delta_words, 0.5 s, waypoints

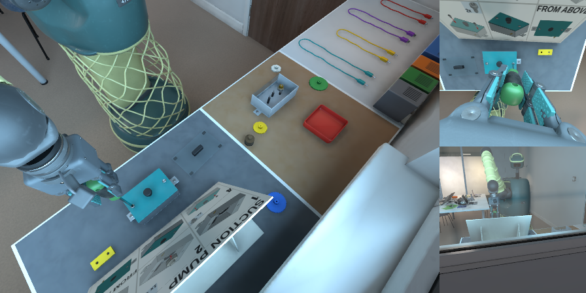R -237 424 129, 2 100 0, -90 1 -44, 31. Camera 645, -1 89 46, 100 1 0

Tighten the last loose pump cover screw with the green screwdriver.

R down 3 away 2 tipaway 1 cw 62 close 9
